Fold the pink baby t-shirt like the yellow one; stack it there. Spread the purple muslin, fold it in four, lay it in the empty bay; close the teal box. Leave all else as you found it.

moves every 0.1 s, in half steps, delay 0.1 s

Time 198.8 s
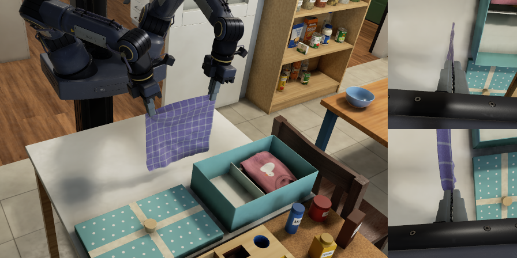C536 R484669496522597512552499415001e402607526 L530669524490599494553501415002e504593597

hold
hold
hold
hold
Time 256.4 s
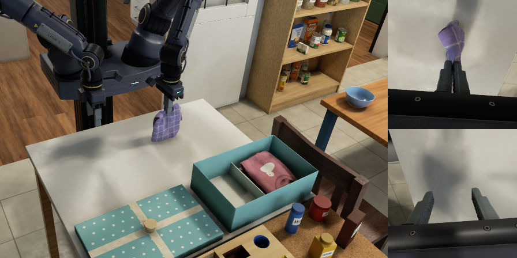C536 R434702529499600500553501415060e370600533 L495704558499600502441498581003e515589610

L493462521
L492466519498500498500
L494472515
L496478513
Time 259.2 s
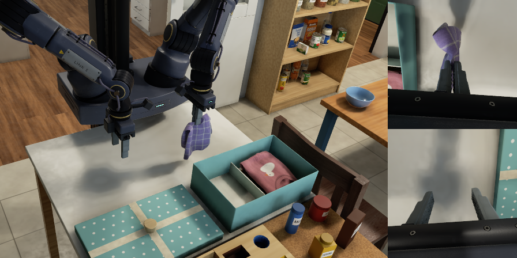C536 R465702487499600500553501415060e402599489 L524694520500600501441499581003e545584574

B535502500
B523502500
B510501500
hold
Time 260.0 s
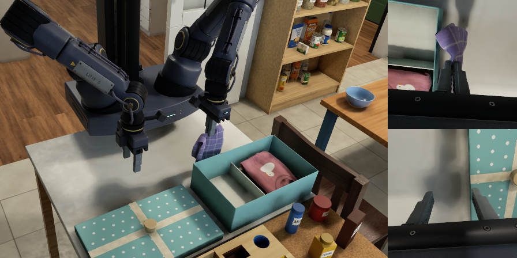C536 R473702476499600500553501415060e409600480 L531694510500600501441500581003e552584565

hold
hold
hold
hold
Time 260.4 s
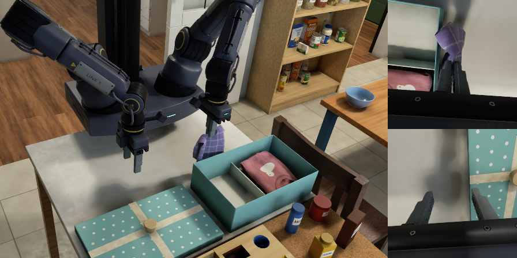C536 R473702476499600500553501415060e409600480 L532694510500600501441499581003e552584565

hold
hold
hold
hold
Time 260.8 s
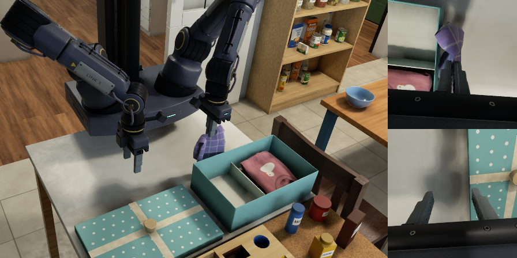C536 R473702476499600500553501415060e409600480 L532694510500600501441499581003e552584565

hold
hold
hold
hold
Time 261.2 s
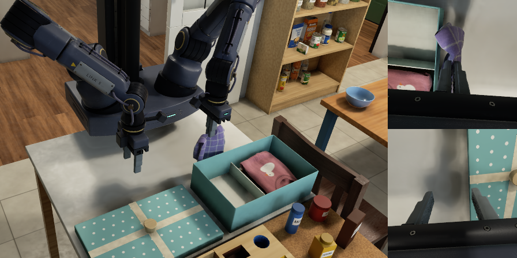C536 R473702476499600500553501415060e409600480 L532694510500600501441499581003e552584565

hold
hold
hold
hold
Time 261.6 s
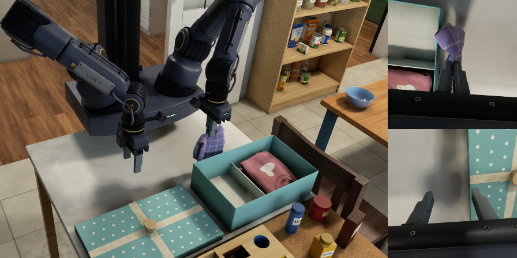C536 R473702476499600500553501415060e409600480 L532694510500600501441499581003e552584565

hold
hold
hold
hold
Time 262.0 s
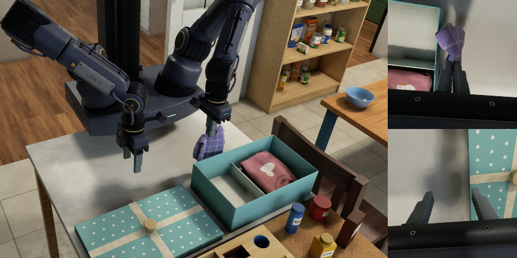C536 R473702476499600500553501415060e409600480 L532694510500600501441499581003e552584565

L503498496498502500500
L509498489
L512498484500502500500
L512498482
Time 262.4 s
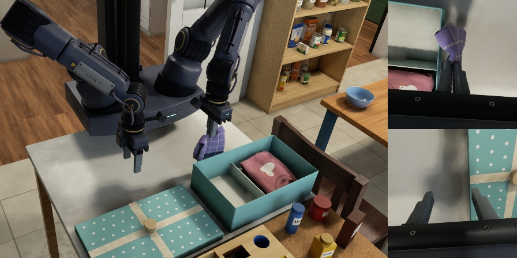C536 R473702476499600500553501415060e409600480 L533694508500600500442500582003e553585564

L512498480
L514500480
L515502478
L515502476
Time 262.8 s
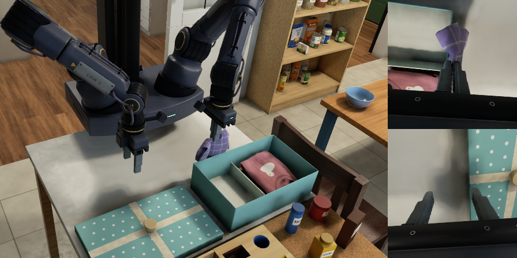C536 R473702476499600500553501415060e409600480 L536694503500600500443500582003e554587561

L515504476
L515506476498500498500
L517510476
L517512476
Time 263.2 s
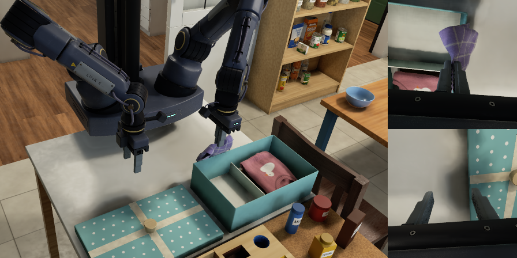C536 R473702476499600500553501415060e409600480 L539696497500600500443500582003e555590557

L517514476
L517516476
L517518476
L517520478
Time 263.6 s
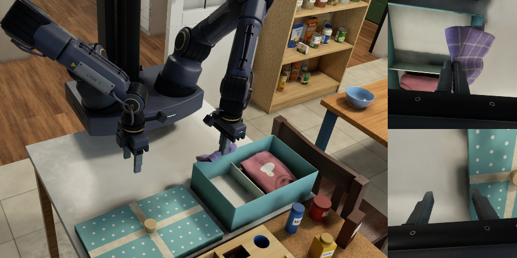C536 R473702476499600500553501415060e409600480 L543699492500600500443500582003e556594552

L514522480
L514526480
L514526480
L512528480
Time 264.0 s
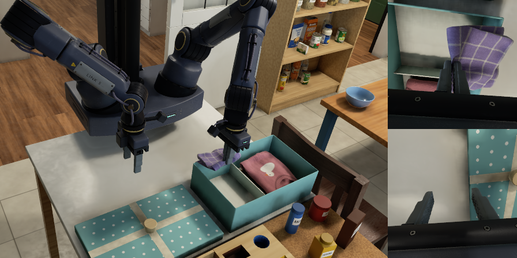C536 R473702476499600500553501415060e409599480 L546705487500600500443500582003e558599547

L512530482
L512530484
L510530487
L510530487
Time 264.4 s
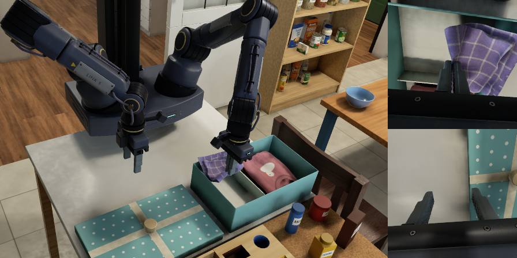C536 R473702476499600500553501415060e409599480 L549712482500600500443500582003e559604542

L509530489
L509528489
L507528489
L507526491
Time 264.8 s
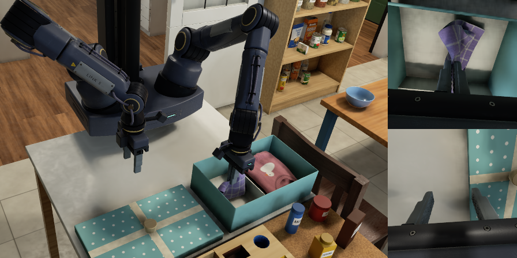C536 R473702476499600500553501415060e409599480 L551718479500600500443500582003e560610539

L507524491
L507522491500500500500
L507520493
L507518493
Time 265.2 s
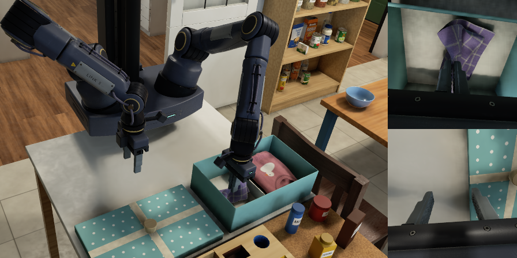C536 R473702476499600500553501415060e409599480 L552724477500600500443500582003e560614536

L507516493
L505514493
L505512495
L505508495
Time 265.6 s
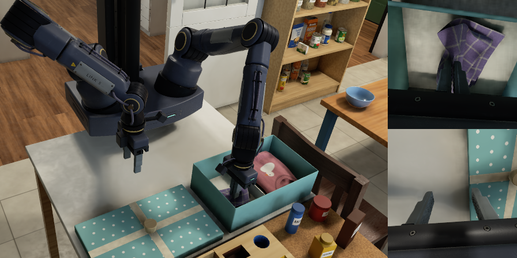C536 R473702476499600500553501415060e409599480 L554728475500600500443500582003e561618534

L502506498
hold
hold
hold
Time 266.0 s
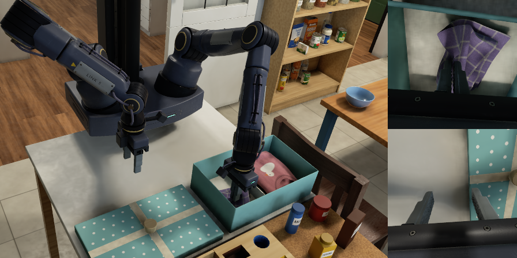C536 R473702476499600500553501415060e409599480 L554729474500600500443500582003e561618533

L502496500
L505496495498500500500
L507496493496500499500
L507496493
L507494493498500498500
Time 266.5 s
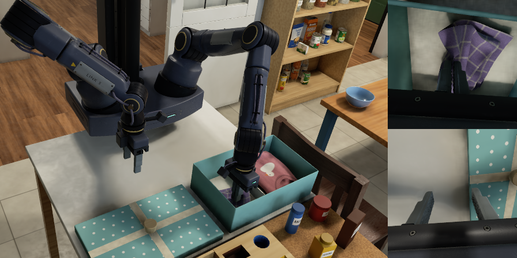C536 R473702476499600500553501415060e409599480 L555728473501600498443502582003e561619533

L507496493498500498500
L507498493
L507498493498500498500
L507498493
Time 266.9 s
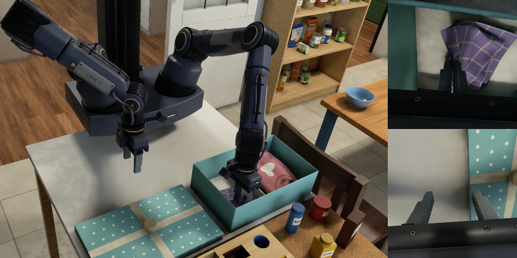C536 R473702476499600500553501415060e409599480 L557728471502600497443503582003e561619533

L507498493498500498500
L507498493
L507498493498500498500
L507498493496500499500
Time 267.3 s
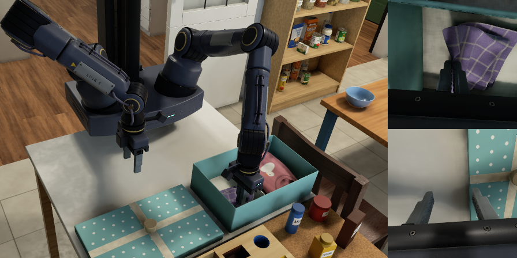C536 R473702476499600500553501415060e409599480 L559728469503600496443505582003e561620533

L507500493
L507500493
L507500493498500498500
L507500493
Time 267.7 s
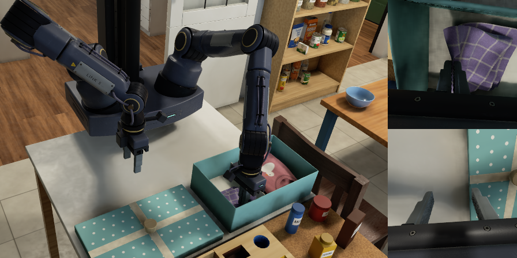C536 R473702476499600500553501415060e409599480 L560728467503600495443506582003e561621532

L507500493496500499500
L507500491
L507502493496500499500
L505502495
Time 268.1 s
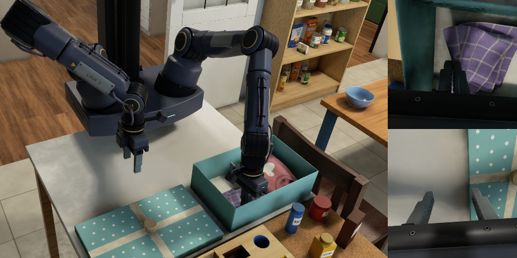C536 R473702476499600500553501415060e409599480 L562728465504600492443509582003e561622532

hold
L500498500
hold
hold
L498490502
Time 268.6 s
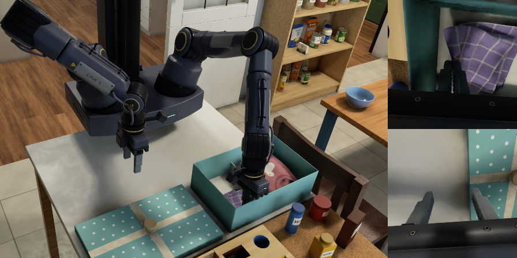C536 R473702476499600500553501415060e409599480 L563729464505600491443510582003e561622532

L499482504502498498500
L497476506502498500500
L495472509502500502500
L493468511
